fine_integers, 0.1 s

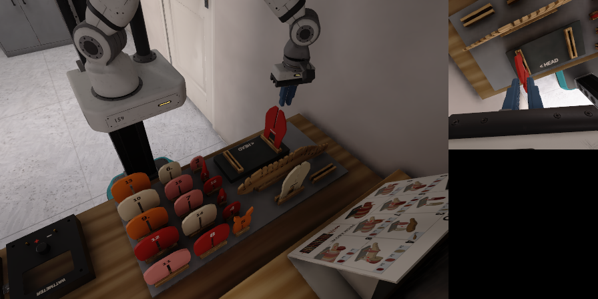R 434 411 1019, 0 0 -100, -32 -95 0, 12. Base. Camera 853 -107 1495, -55 38 -74, 55 84 3
43445,41084,101865,-30981,5071,56,1151,0,0,0

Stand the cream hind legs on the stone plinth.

45841,40133,101995,-30485,7641,90,1151,-13,0,1
